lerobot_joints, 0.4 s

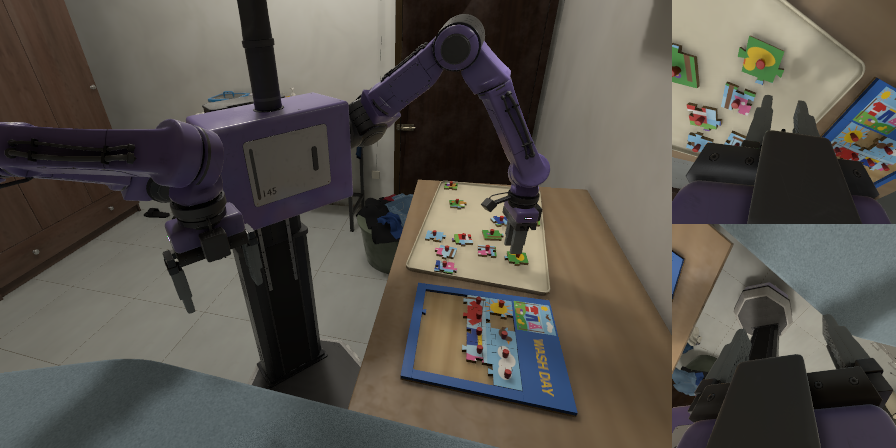R joints 155 63 42 127 86 104 -161, 382 -248 295, 0 0 -100, 0 -100 0, 94. L joints 137 17 -31 109 29 -32 11, 397 481 78, 1 0 -100, 82 -58 1, 30. Torso joints 750. Base. Camera 858 -318 649, -75 43 -50, 53 84 -7
{"right_j1.pos": 155.3, "right_j2.pos": 62.7, "right_j3.pos": 41.9, "right_j4.pos": 127.2, "right_j5.pos": 85.6, "right_j6.pos": 103.7, "right_j7.pos": -160.8, "right_grip.pos": 100, "left_j1.pos": 137.3, "left_j2.pos": 17.2, "left_j3.pos": -30.6, "left_j4.pos": 108.7, "left_j5.pos": 28.8, "left_j6.pos": -32.4, "left_j7.pos": 11.1, "left_grip.pos": 32, "t1.pos": 750.5, "forward.pos": 0.0, "left.pos": 0.0, "turn_left.pos": 0.0}

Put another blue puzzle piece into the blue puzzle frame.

{"right_j1.pos": 155.3, "right_j2.pos": 62.6, "right_j3.pos": 41.9, "right_j4.pos": 127.3, "right_j5.pos": 85.6, "right_j6.pos": 103.7, "right_j7.pos": -160.8, "right_grip.pos": 100, "left_j1.pos": 135.9, "left_j2.pos": 28.7, "left_j3.pos": -43.8, "left_j4.pos": 98.3, "left_j5.pos": 34.5, "left_j6.pos": -39.8, "left_j7.pos": 15.7, "left_grip.pos": 32, "t1.pos": 750.4, "forward.pos": 0.0, "left.pos": 0.0, "turn_left.pos": 0.0}
